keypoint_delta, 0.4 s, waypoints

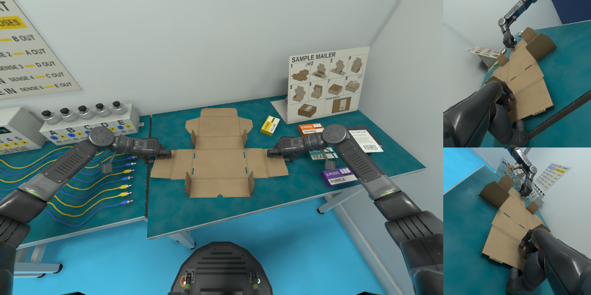R 235 566 376, -19 97 12, -97 -21 15, 28, tips 16 17 107, 16 77 107, 6 43 74, -10 40 66, -22 39 60. L -253 564 369, 18 97 13, -96 21 -19, 28, tips 16 -17 107, 16 -77 107, 6 -44 74, -10 -40 66, -22 -39 60. Base. Head 0 47. Camera 569, 0 79 61, 100 0 0

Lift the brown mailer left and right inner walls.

R494491500501501500501501501t500500500i500500500m500500500r500500499l500500499 L505492500495500500504498501i500500500m500500501r500499500l501500500 B500500500
